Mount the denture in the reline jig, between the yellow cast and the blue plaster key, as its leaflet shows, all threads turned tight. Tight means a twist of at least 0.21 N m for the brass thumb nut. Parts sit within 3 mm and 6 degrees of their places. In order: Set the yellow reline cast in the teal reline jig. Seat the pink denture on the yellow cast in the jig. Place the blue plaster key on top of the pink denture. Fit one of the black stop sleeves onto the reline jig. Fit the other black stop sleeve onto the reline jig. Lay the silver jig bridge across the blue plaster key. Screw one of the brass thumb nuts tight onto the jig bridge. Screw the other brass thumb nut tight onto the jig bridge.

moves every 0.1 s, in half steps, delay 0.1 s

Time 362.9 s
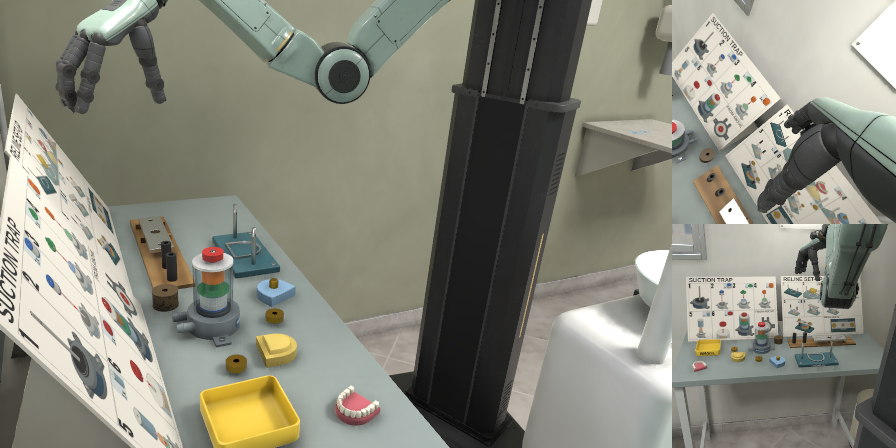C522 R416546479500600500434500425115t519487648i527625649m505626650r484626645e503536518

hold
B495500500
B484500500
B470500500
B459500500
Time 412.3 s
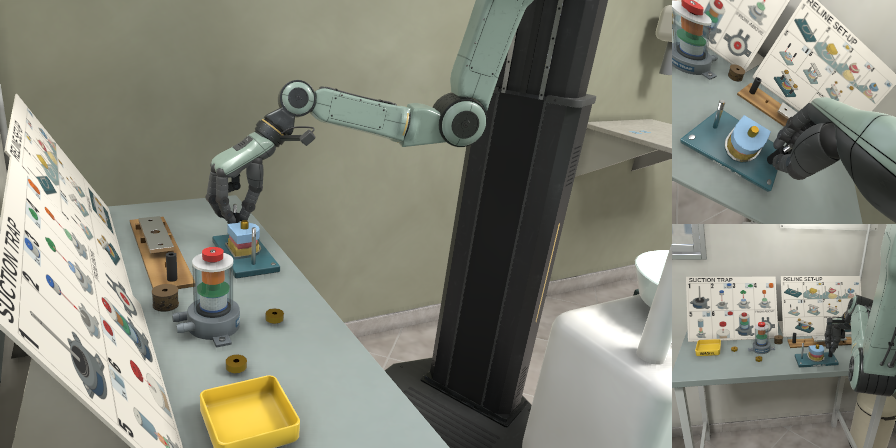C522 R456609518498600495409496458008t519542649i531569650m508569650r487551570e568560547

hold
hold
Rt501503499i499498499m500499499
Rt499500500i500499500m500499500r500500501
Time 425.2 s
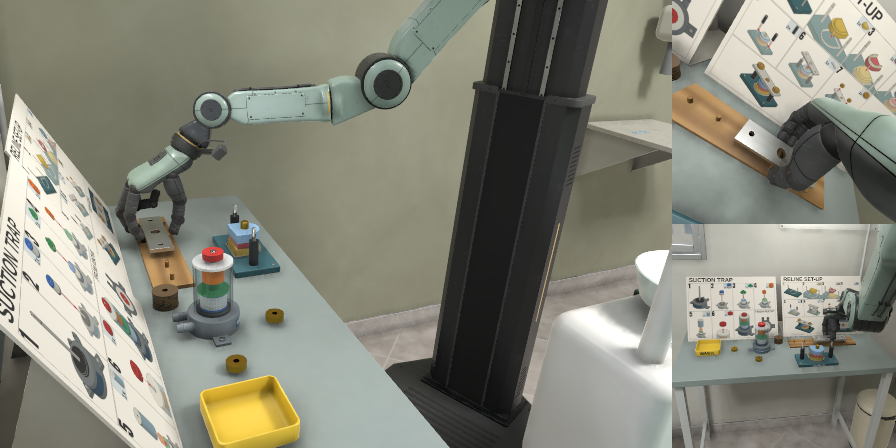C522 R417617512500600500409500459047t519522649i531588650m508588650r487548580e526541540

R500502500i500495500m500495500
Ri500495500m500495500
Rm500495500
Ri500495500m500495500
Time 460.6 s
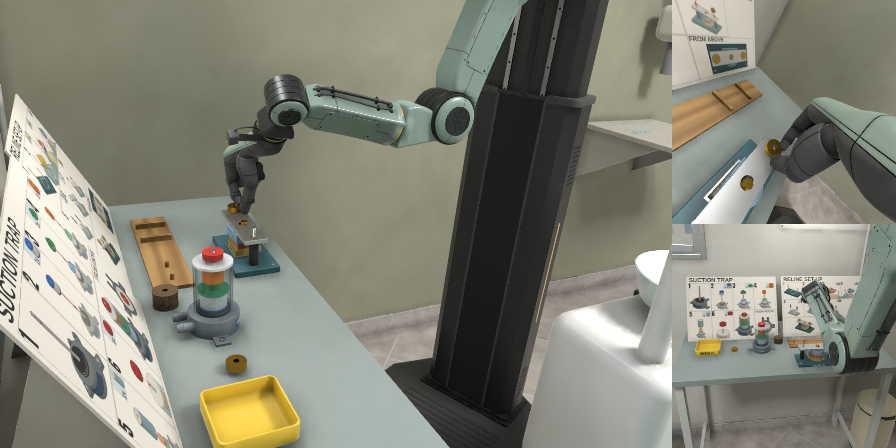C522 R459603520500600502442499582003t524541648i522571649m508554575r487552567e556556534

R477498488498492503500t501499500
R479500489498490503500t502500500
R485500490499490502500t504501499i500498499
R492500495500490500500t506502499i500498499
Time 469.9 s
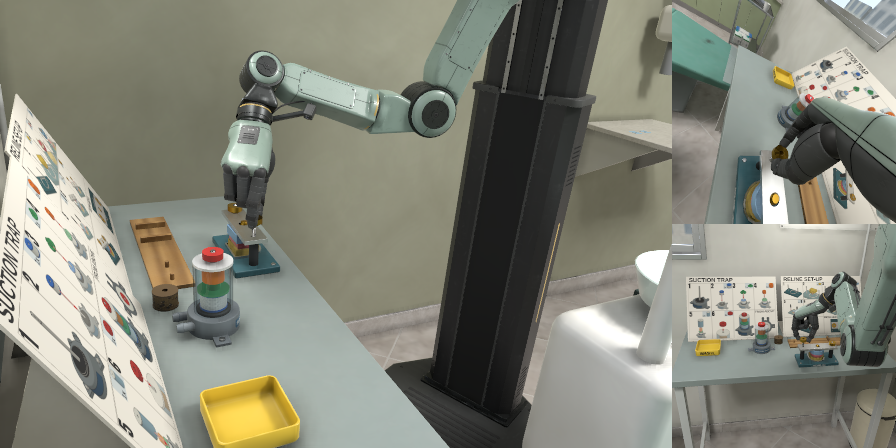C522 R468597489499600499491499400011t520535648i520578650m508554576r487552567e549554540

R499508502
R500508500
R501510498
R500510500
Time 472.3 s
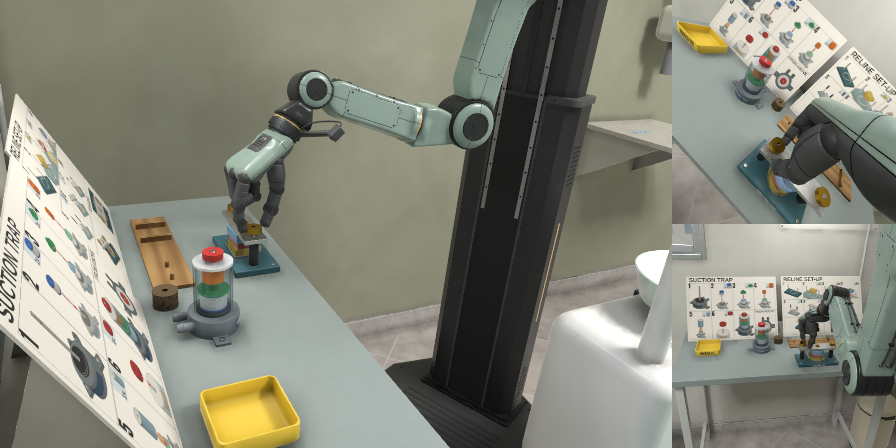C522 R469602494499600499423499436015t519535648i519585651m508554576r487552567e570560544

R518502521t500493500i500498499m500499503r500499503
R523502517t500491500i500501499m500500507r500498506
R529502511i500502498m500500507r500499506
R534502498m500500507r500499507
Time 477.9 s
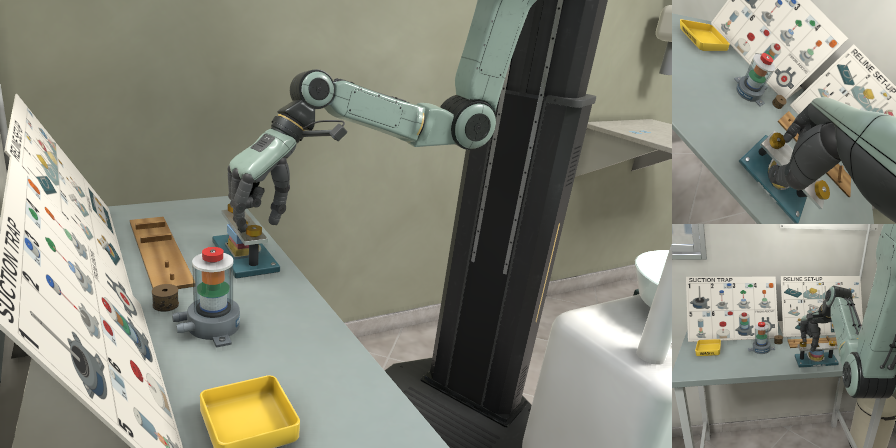C522 R470602496499600500423500436028t519524649i519592650m508552589r487548580e572560544

R529500514i501490499
R534502498
R532500483i500497500
R527502472i499502501
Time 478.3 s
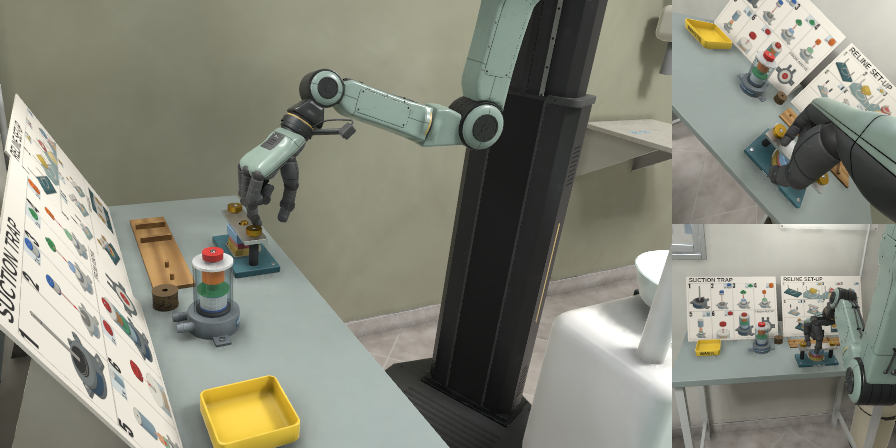C522 R475602499499600500423499436023t519524649i520581649m508552589r487548580e577561546

R513500468i499505501
R501502468i499507501
R490500470i499508500
R481500481i499509501
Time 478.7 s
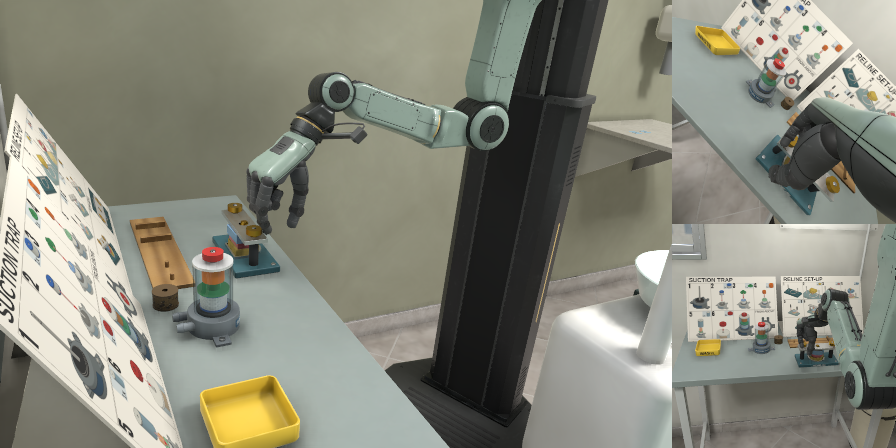C522 R479602493499600500423500436023t519525649i520581649m508552589r487548580e578561546

R475498491i499509501
R471500508i499508501
R468500520i498507500
R478500519
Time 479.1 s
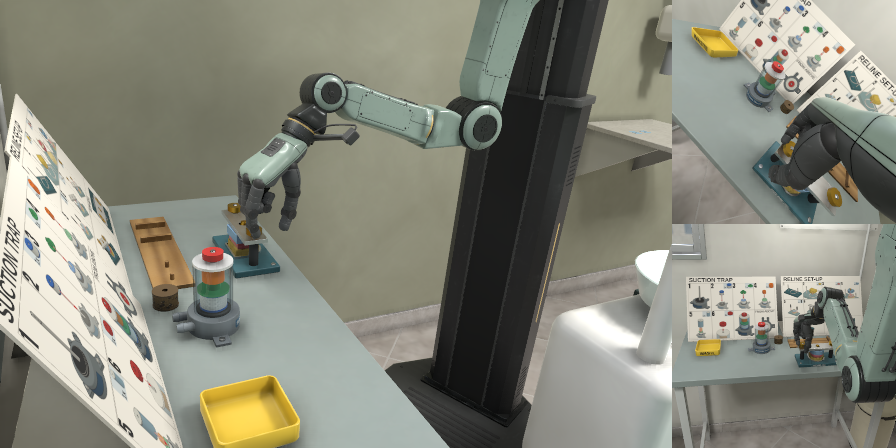C522 R475602490500600500424500436027t519525649i521590651m508552589r487548580e574560544

R491500511i498498499
Ri499496499
Ri500494499
Ri500493500
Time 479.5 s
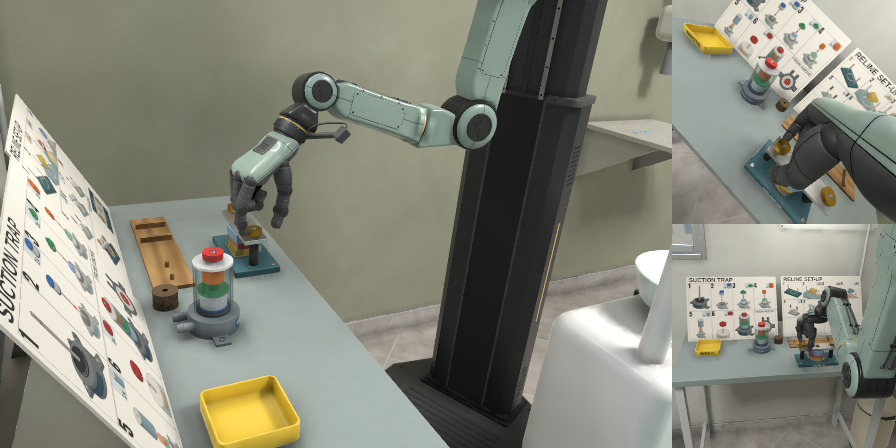C522 R472602492500600500423500436030t519524649i518595650m508552589r487548580e572560544

Ri501492500
Ri501491500
R501500506i501490499
R498500515i501490499
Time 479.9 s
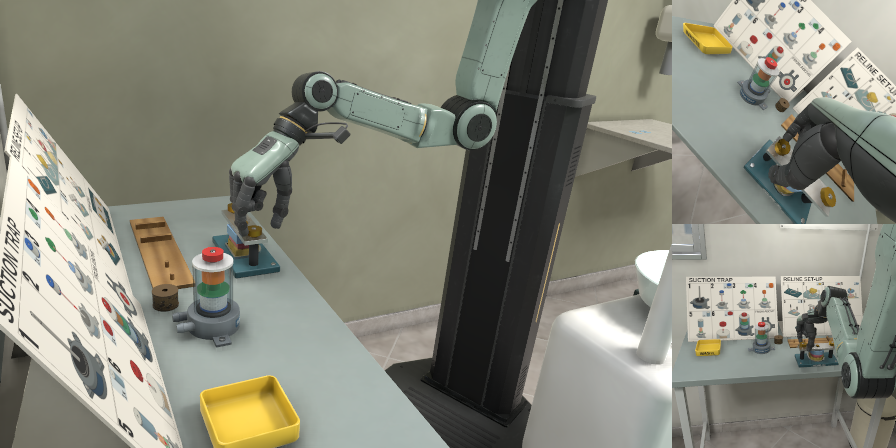C522 R471602492499600500423500436029t519524649i519594650m508552589r487548580e572560544

R495500527i501489499
R499500532i501488499
R507500530i501487498
R518500523
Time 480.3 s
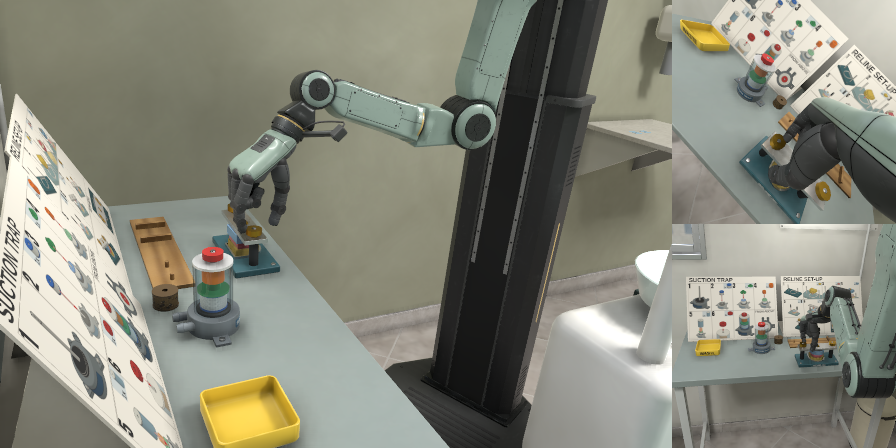C522 R470602495499600500423499436029t519524649i519592650m508552589r487548580e572560544

R528500515i501490498
R533500500i501493499
R533500485i500497500
R527502477i499504501
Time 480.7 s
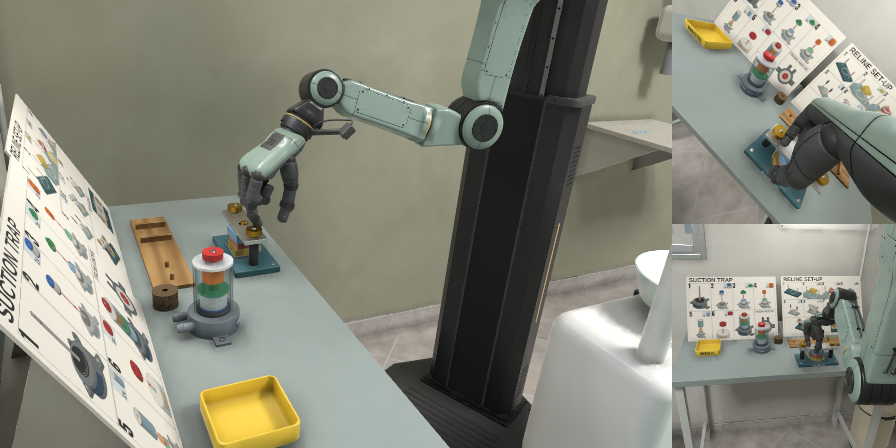C522 R475602499499600500423499436023t519524649i520580648m508552589r487548580e577561546

R515502472i499508501
R502500471i499507501
R493500470i499508501
R482500477i499509501
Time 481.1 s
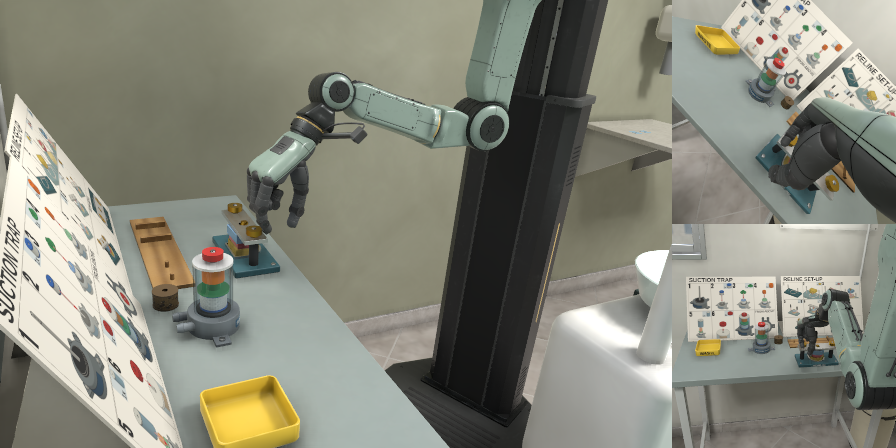C522 R479602494499600500423500436023t519525649i520582649m508552589r487548580e578561546

R475500487i499510501
R472500503
R468498520i498507501
R471498531
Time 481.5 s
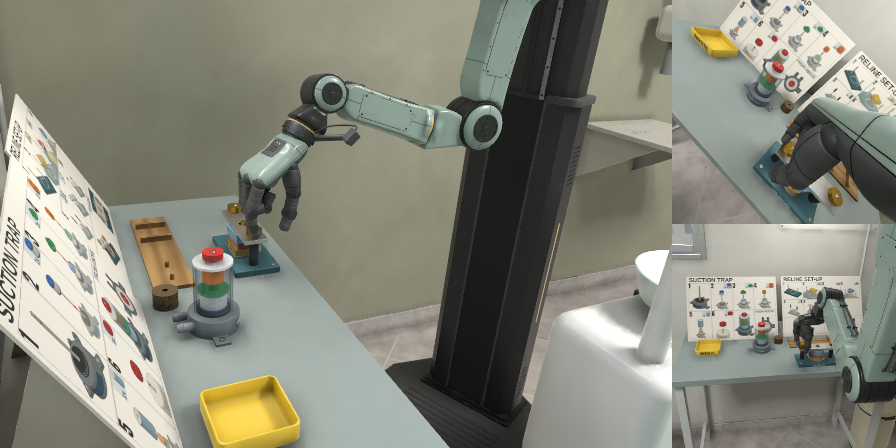C522 R475602490500600500423500436027t519525649i520590650m508552589r487548580e574560544

R479500537i498498500
R489490529i499494500
R493476515500500500500i500493499
R494474498500480500500i500494499
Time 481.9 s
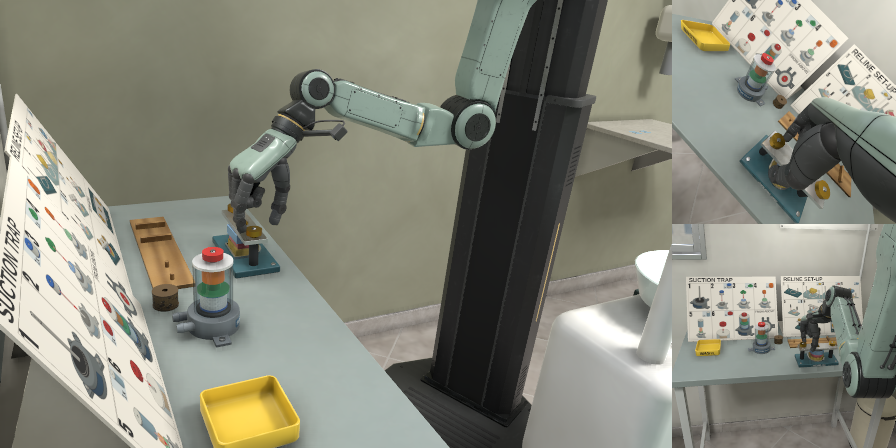C522 R470601496500600500423500436029t519524649i518594651m508552589r487548580e571560544

R494484491500456500500i501496499
R495494490500440500500
R496498488500434500500i500499500
R497498486501432498500
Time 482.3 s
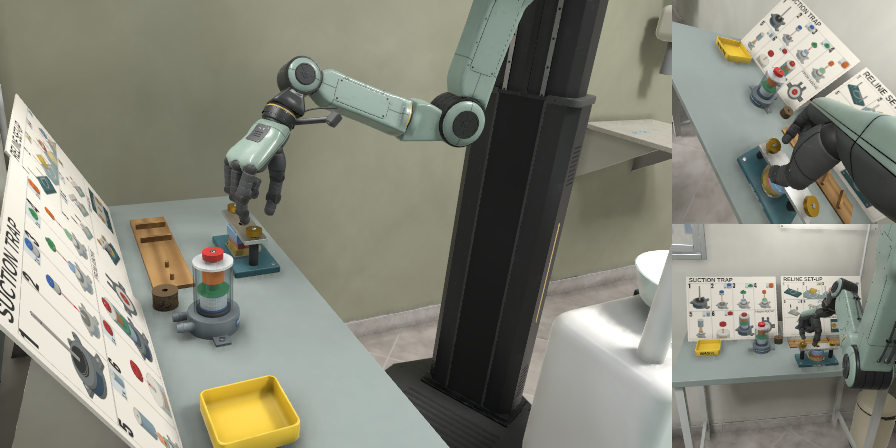C522 R469598495499600500445500417027t519524649i519588650m508552589r487548580e564559543

R499500487501430498500
R499500487500430500500
R497500486500432500500
R497504486501432498500
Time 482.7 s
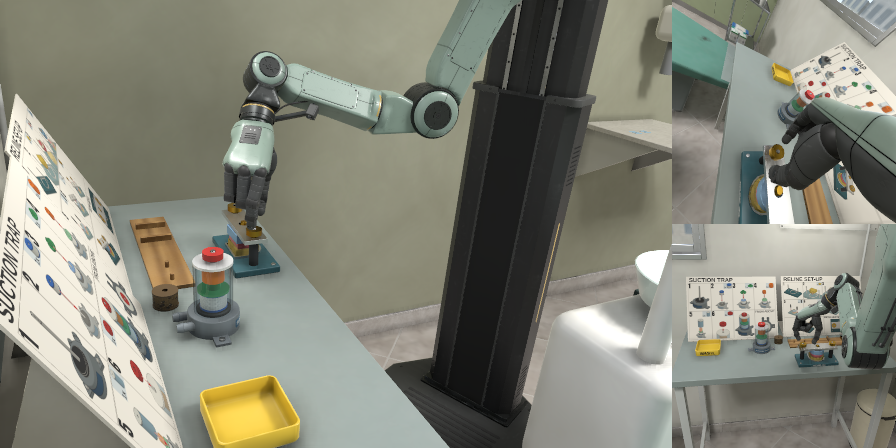C522 R469598492499600500495500400027t519524649i519588650m508552589r487548580e549554541

R499512490501434498500
R499520494501444498500
R499526497501456498500
R501518498500474500500
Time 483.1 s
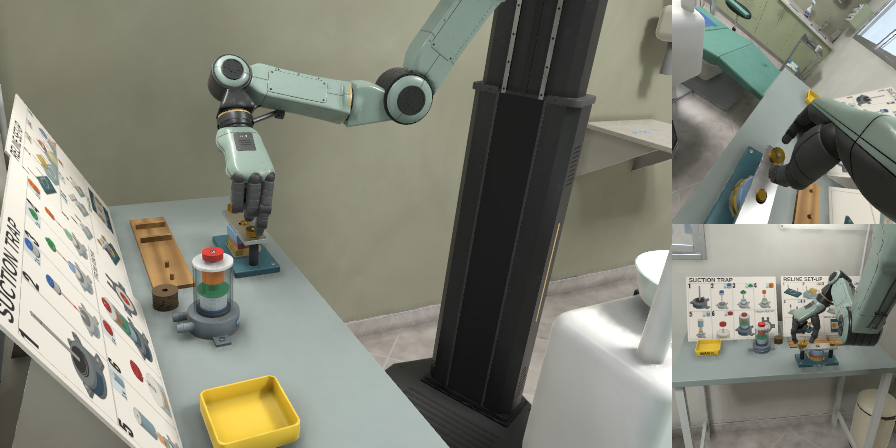C522 R468600490499600500542501409027t519524649i519588650m508552589r487548580e535547536

R500506500
R500500500500500500500
hold
R500500500t500501500
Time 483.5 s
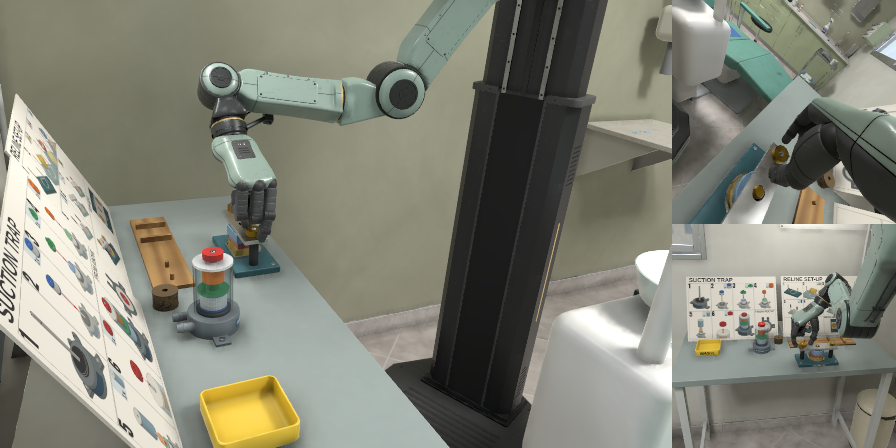C522 R468603490499600500552500415027t519524649i519588650m508552589r487548580e531544535

R500500500500514500500t500505500i500496500
R499500502500532500500i500495500
R502500501500528500500t500505500
R502500501t500504500i500495500
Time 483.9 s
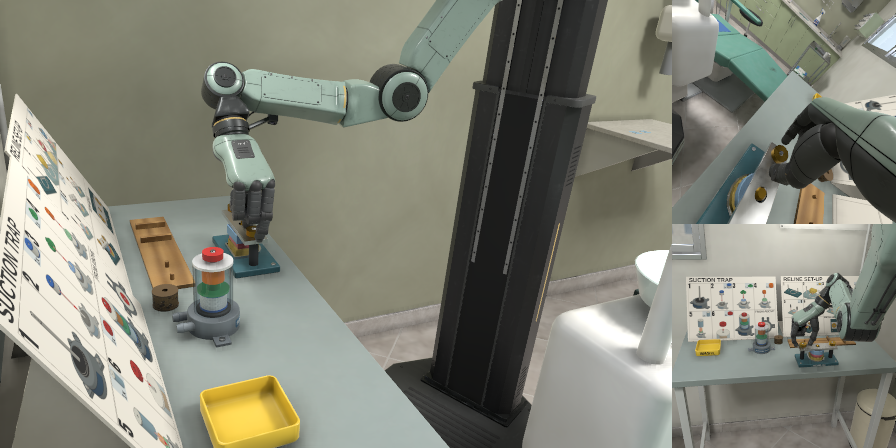C522 R468603490500600500542500409022t519528649i519586650m508552589r487548580e534546536

Rt500504500i500495500
Rt500504500
Rt500505500i501495500
Rt500505500i500499500
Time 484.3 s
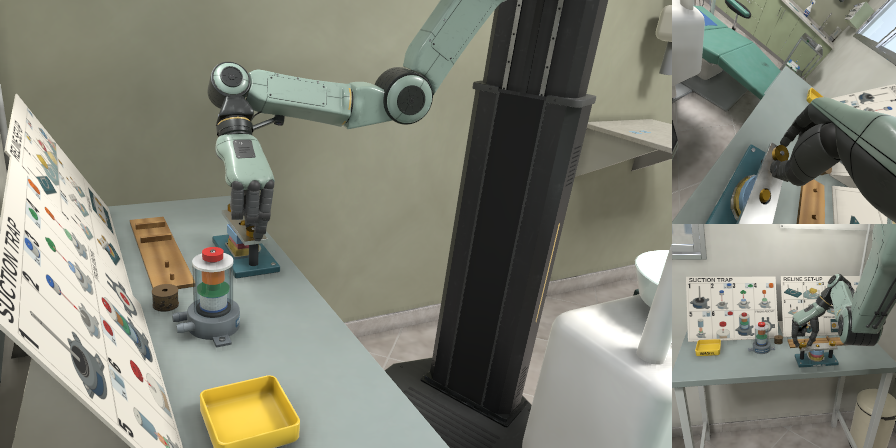C522 R468603490500600500537500407015t519532649i520581650m508552589r487548580e536547536

Rt500503499i500497499
Rt501512496i502487496m500500498r500500498
Rt503522493i504477493m500500496r500500496
Rt503526491i505474491
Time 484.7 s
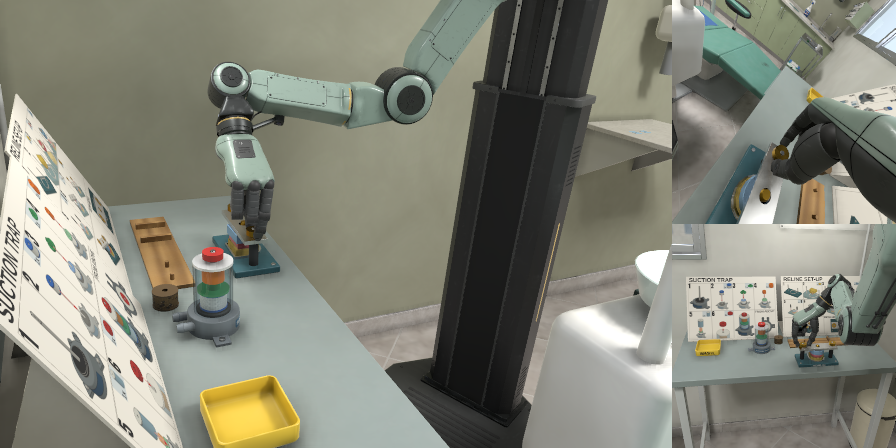C522 R468603490500600500537500407012t519535649i520579650m508552589r487548579e536547536

Rm500500496r500500496
R500498500500502500500t503524492i503476492m500500496r500500497
R500498500500518500500t502517495i501484495m500500496r500500497
R500498500500540500500t501511497i499490497m500500496r500500497
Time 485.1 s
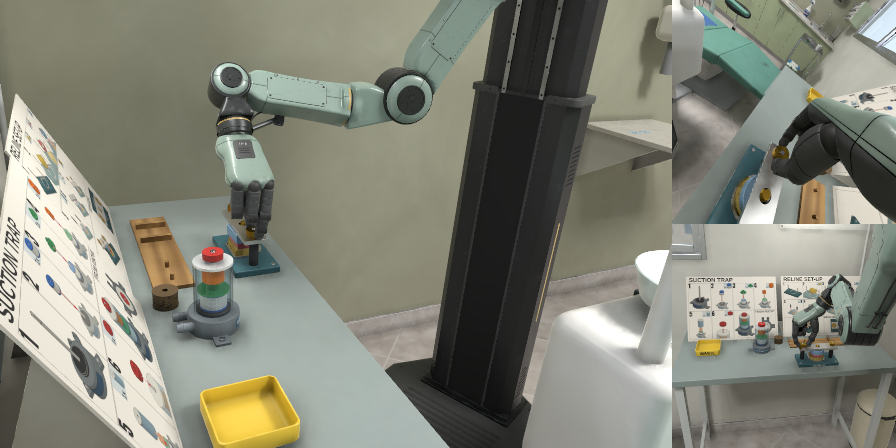C522 R468603490500600500537500407010t520536648i522578650m508553584r487548574e536547537

R498500499499560502500m500500496r500501497
R498500499499574502500r500501497
R499498502499566502500t502513497i502488497m500500497r500501497
R497498501499534502500t501512497i501489497m500501497
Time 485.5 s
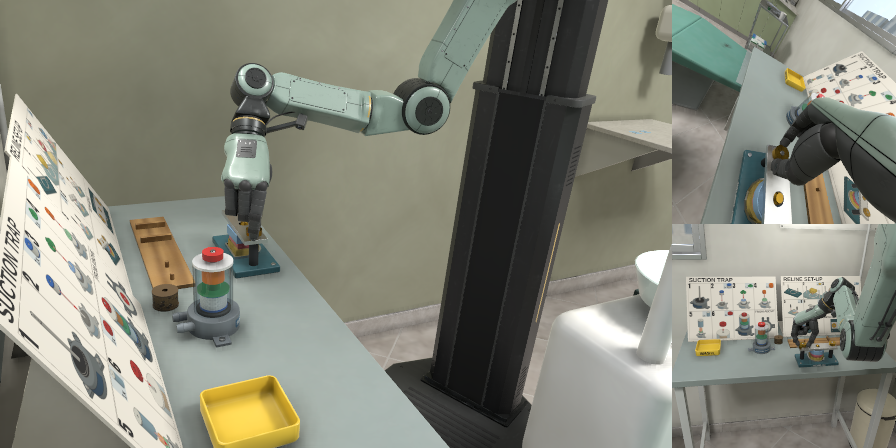C522 R468603490500600500503500400011t520535648i520578649m508553579r487549571e548554540

Rt502513497i502487497r500501498
R497500501500500500500r500502499
Rt502516496i502485496
R497500501500512500500t502520494i502481494
